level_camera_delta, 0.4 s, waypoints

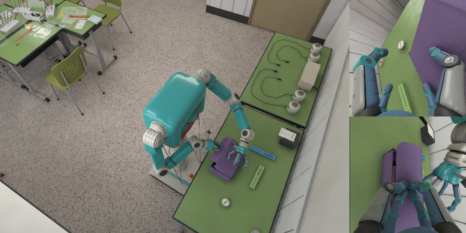R 259 1566 740, 82 56 8, 27 -26 -93, 4, tips 0 -9 124, 9 0 123, 0 9 123, -8 0 123. L 366 1576 621, -37 55 -75, -85 12 52, 101, tips 0 58 123, 56 0 124, 0 -56 123, -56 0 123. Base. Camera 2501, -3 84 54, 100 4 0

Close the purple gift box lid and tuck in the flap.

R510524492487500483498t500500500i499500500m500499500r500500500 L500499500500500500499t500500500i500500500m500500500r500500500 B500500500
